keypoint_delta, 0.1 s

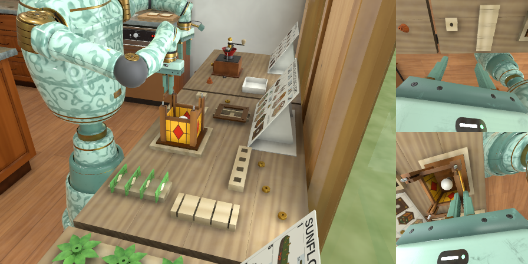R -101 456 1073, -1 100 -1, -97 -1 26, 9. L -54 427 1458, 2 100 1, -49 1 -87, 64. Base. Camera 1468, 1 51 86, 100 -3 0

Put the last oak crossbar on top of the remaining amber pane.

R500510500491501501508501497 L500500500 B500500500
